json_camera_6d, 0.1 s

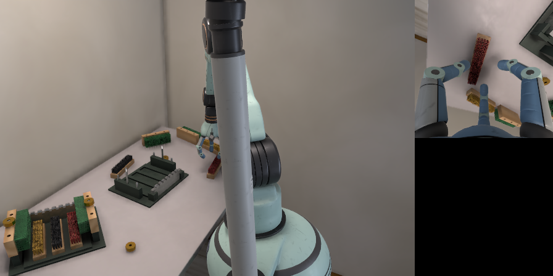R 17 65 1297, -2 90 44, -85 -24 46, 58, tips 0 -37 146, 32 19 146, -32 19 147. Base. Camera 714, 2 -90 -44
{"arm": {"position": [0.017, 0.065, 1.297], "rotation": [-0.525, 0.366, -0.769, -0.851, -0.244, 0.465], "gripper": 0.058, "thumb": [0.000, -0.037, 0.146], "index": [0.032, 0.019, 0.146], "middle": [-0.032, 0.019, 0.147]}, "base": [0.000, 0.000, 0.000]}

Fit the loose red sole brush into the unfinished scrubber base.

{"arm": {"position": [0.027, 0.069, 1.308], "rotation": [-0.349, 0.405, -0.845, -0.937, -0.164, 0.308], "gripper": 0.058, "thumb": [0.000, -0.037, 0.146], "index": [0.032, 0.019, 0.146], "middle": [-0.032, 0.019, 0.147]}, "base": [0.000, 0.000, 0.000]}
